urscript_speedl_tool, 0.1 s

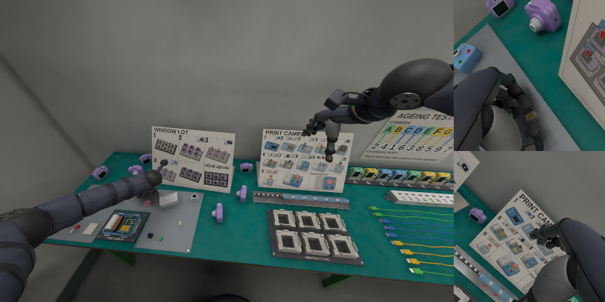R 261 270 347, 0 100 0, -11 0 99, 96, tips 15 -12 123, 21 106 124, 4 106 125, -13 107 122, -28 104 102. L -378 652 439, 3 99 11, 96 0 -28, 8, tips 17 -30 106, 18 -64 108, 6 -44 74, -10 -40 66, -22 -39 60. Base. Camera 657, 0 65 76, 100 0 0

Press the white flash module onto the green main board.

speedl(in_tool([0.000, 0.000, 0.000, 0.00, 0.00, 0.00]), a=5) # right
rq_move(0) # right
set_thumb([0.000, 0.000, 0.000]) # right
set_index([0.000, 0.000, 0.000]) # right
set_middle([0.000, 0.000, 0.000]) # right
set_ring([0.000, 0.000, 0.000]) # right
set_little([0.000, 0.000, 0.000]) # right
speedl(in_tool([0.000, 0.000, 0.000, 0.00, 0.00, 0.00]), a=5) # left
rq_move(234) # left
set_thumb([0.000, 0.000, 0.000]) # left
set_index([0.000, 0.000, 0.000]) # left
set_middle([0.000, 0.000, 0.000]) # left
set_ring([0.000, 0.000, 0.000]) # left
set_little([0.000, 0.000, 0.000]) # left
set_base([0.000, 0.000, 0.00])
